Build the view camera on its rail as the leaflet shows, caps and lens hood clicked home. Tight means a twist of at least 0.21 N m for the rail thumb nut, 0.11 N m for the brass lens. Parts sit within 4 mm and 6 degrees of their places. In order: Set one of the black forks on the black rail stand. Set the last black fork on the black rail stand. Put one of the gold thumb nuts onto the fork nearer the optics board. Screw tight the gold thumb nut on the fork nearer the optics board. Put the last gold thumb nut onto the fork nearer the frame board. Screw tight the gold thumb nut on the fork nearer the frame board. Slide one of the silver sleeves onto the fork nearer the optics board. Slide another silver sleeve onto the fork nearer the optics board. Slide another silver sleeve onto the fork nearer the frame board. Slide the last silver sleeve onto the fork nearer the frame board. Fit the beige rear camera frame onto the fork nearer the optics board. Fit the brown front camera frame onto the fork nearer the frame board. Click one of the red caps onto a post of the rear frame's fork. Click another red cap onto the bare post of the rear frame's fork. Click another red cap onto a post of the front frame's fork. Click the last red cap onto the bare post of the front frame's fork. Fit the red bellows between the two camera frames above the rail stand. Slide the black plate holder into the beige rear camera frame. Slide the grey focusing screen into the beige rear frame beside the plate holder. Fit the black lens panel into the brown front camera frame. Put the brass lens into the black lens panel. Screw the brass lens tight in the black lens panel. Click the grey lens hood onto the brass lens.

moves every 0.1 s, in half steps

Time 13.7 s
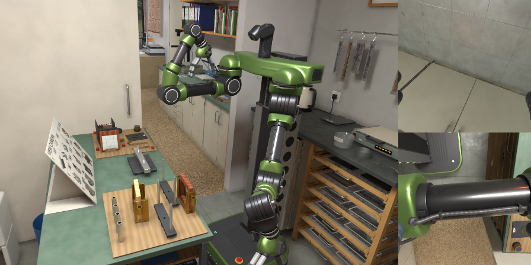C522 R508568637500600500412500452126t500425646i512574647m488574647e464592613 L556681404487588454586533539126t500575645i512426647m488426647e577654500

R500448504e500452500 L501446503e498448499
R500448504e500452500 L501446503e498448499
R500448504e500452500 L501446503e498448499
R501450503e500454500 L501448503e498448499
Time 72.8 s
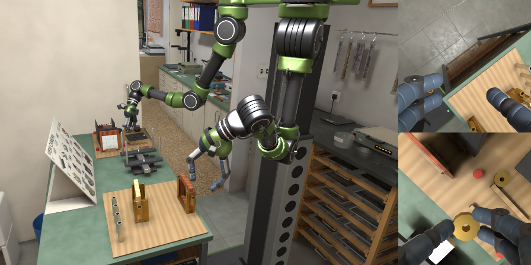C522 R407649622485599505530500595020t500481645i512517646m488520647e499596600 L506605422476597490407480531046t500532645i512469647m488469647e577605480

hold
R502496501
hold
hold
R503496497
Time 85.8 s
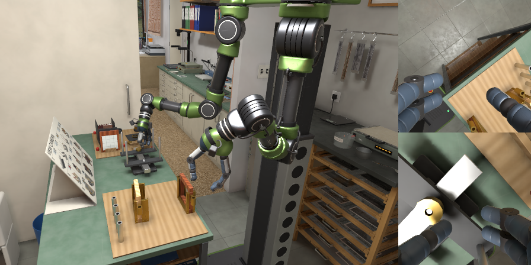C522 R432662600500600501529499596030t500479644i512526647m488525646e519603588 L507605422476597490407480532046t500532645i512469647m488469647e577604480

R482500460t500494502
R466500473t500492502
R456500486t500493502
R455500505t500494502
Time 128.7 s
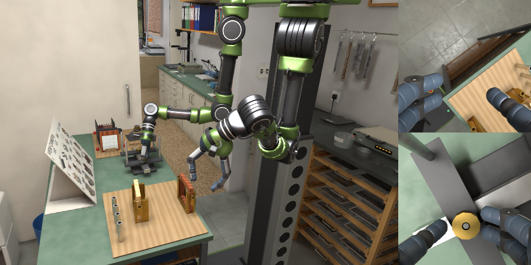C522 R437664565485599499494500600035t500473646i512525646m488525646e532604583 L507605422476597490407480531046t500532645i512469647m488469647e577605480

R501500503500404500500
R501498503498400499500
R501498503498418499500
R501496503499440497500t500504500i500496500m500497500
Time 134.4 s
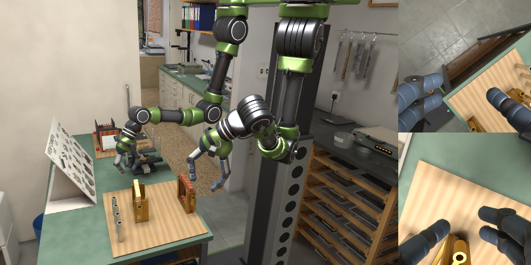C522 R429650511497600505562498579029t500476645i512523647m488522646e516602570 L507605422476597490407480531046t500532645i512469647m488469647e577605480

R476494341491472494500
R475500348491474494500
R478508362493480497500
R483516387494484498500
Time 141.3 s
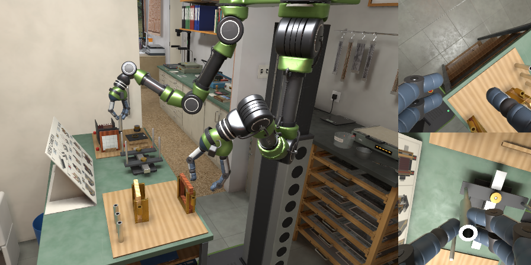C522 R405617586500600500574500568007t500488645i512511646m488513646e497596588 L507605422476597490407480531046t500532645i512469647m488469647e577605480

hold
hold
hold
R503506499499500497500
R503514499500500496500
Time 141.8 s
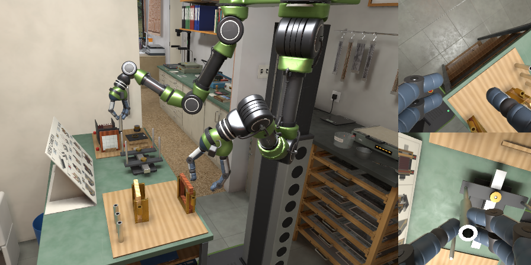C522 R406618586500600500574500568007t500488645i512511646m488513646e497596588 L507605422476597490407480531046t500532645i512469647m488469647e577605480

R503522499
R503526499
R503538499
R503550499
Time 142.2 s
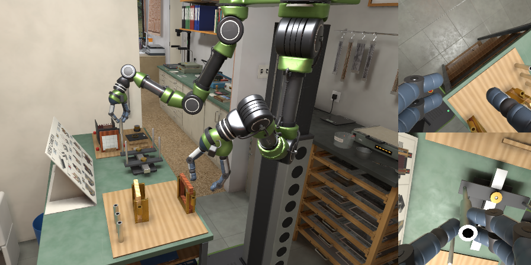C522 R406622585502600500574499568007t500488645i512511646m488513646e498596587 L507605422476597490407480531046t500532645i512469647m488469647e577605480

R504568500
R504582500
R503592499
R503592499
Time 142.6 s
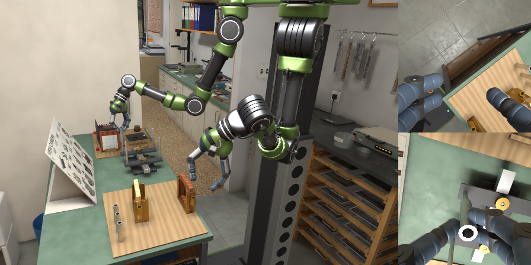C522 R406635585502600500574499568007t500488645i512511646m488513646e501598587 L507605422476597490407480531046t500532645i512469647m488469647e577605480

R503580499
R502564501
R502546501
R504532502
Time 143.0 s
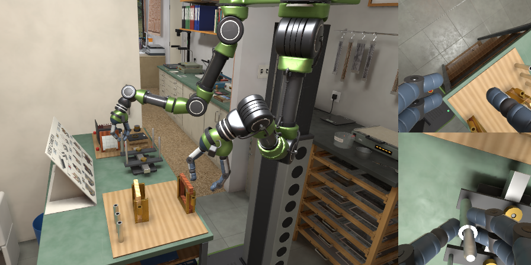C522 R406648585502600500574499568007t500488645i512511646m488513646e503599587 L507605422476597490407480531046t500532645i512469647m488469647e577605480

R504518500
hold
hold
hold
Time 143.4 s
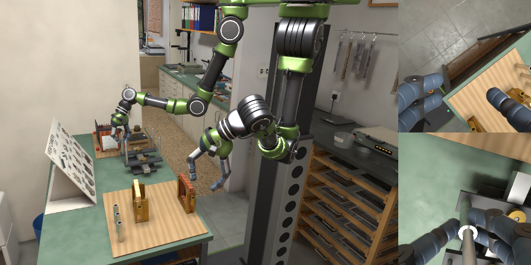C522 R406650585502600500574499568008t500487645i512511646m488513646e504599587 L507605422476597490407480531046t500532645i512469647m488469647e577604480

Rt500506498i500496499m500495498
R502500501t500502499i500499499m500498499
Rt500499500i500501500m500501500
Rt500498500i500502500m500502500
Rt500497500i500503500m500503500
Rt500496500i500504500m500504500
Rt500492500i500508500m500508500
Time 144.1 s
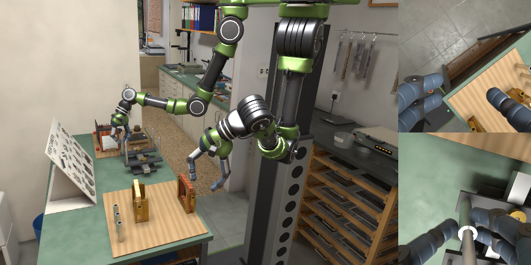C522 R406650585502600500574499568013t500484645i512514646m488516646e504599587 L507605422476597490407480531046t500532645i512469647m488469647e577605480

Rt500494500m500505500
hold
hold
R502496501
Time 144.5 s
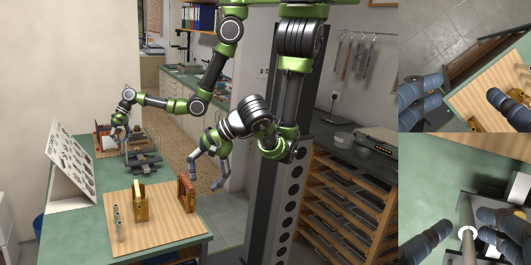C522 R406650585502600500574499568025t500479645i512521646m488521646e504599587 L507605422476597490407480531046t500532645i512469647m488469647e577605480

R502484501
R501468498
R502440496
R502412490501498498500
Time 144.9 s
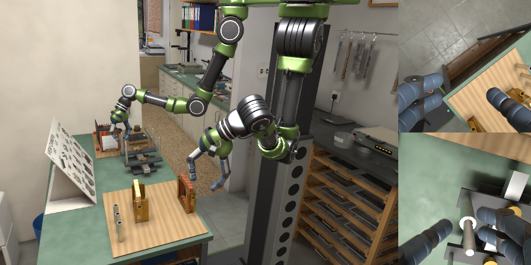C522 R406644585502600500574499568025t500479645i512521646m488521646e503599587 L507605422476597490407480531046t500532645i512469647m488469647e577605480

R505384472
R510370448503496497500t500498500i500502500m500502500
R514372417505494498500
R516386392505494498500t500498500
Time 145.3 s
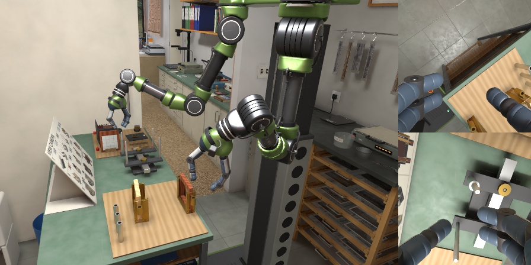C522 R407626578502600501572497569028t500477645i512522646m488522646e500597585 L507605422476597490407480531046t500532645i512469647m488469647e577605480

R518408369504492500500
R519428357503492499500
R521448347501490498500
R523462343500490500500
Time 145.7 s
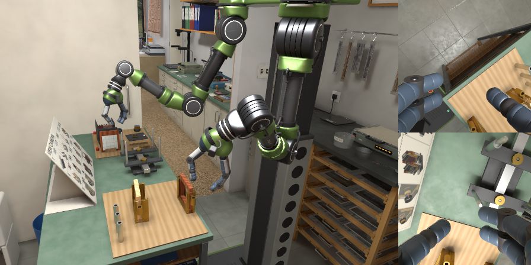C522 R410612554503600504569495572029t500476645i512523646m488523646e496595577 L507605422476597490407480531046t500532645i512469647m488469647e577605480

R524478339500490500500
R527490338499488502500
R529502339497488501500
R532514340497488501500
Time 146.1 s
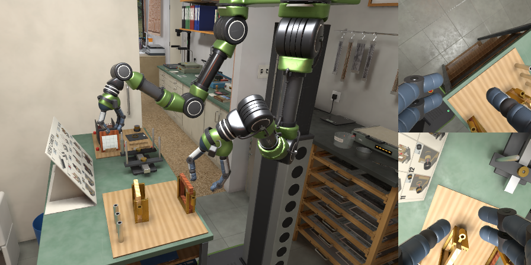C522 R414610527502600504564495577029t500476645i512523646m488523646e495593566 L507605422476597490407480531046t500532645i512469647m488469647e577605480

R533524343497486503500
R534534346497486503500
R537546351495486502500
R537558355495486502500
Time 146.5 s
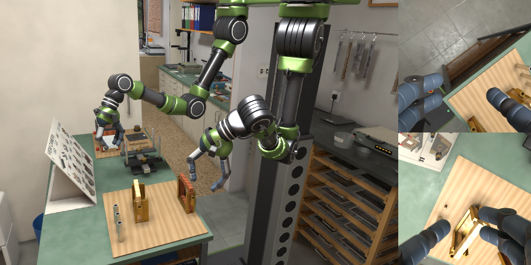C522 R420616497501600503557497582029t500476645i512523646m488523646e496591556 L507605422476597490407480531046t500532645i512469647m488469647e577605480

R538574362495484502500
R539588371495484502500
R536604385495486502500
R532616401496488500500
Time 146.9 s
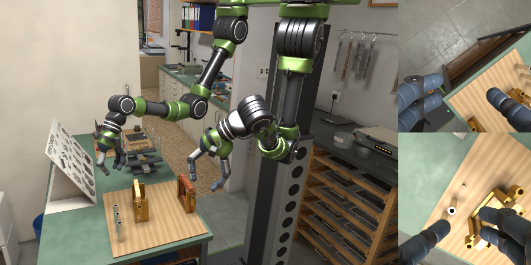C522 R426632475500600501549499587029t500476645i512523646m488523646e497589548 L507605422476597490407480531046t500532645i512469647m488469647e577605480

R525622428497492501500
R517618453497494501500
R512596477
R506566491
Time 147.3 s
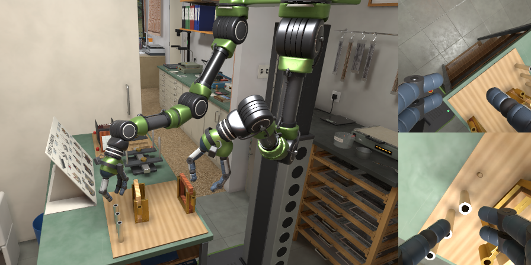C522 R429651466500600501546499589029t500476645i512523646m488523646e497587543 L507605422476597490407480531046t500532645i512469647m488469647e577605480

R502536501
hold
hold
hold
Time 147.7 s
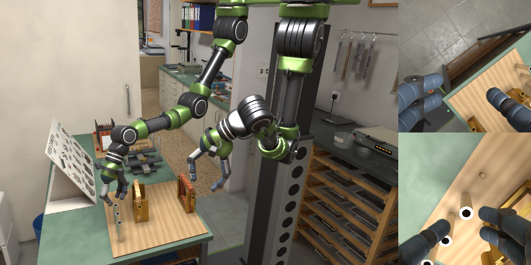C522 R429654466500600500546500589029t500476645i512523646m488523646e497586543 L507605422476597490407480531046t500532645i512469647m488469647e577605480

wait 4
R500498504
hold
hold
hold
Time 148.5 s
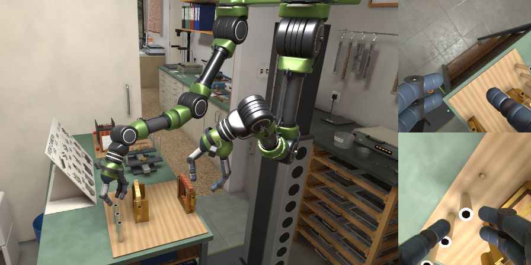C522 R429654466500600500546500589029t500476645i512523646m488523646e497586543 L507605422476597490407480531046t500532645i512469647m488469647e577605480

R501510503
R500522504
R499536502
R501540503
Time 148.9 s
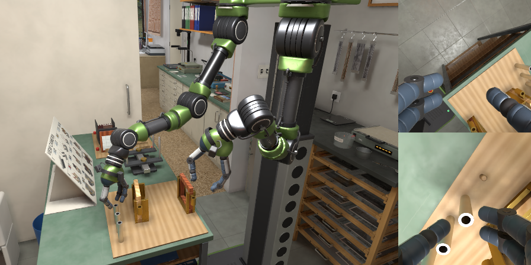C522 R428658466500600500546500589029t500476645i512523646m488523646e496586542 L507605422476597490407480531046t500532645i512469647m488469647e577605480

R501538503497500501500
R501528503t500504500i500496500m500497500
R501516503t500505500m500496500
R501506503i500496500
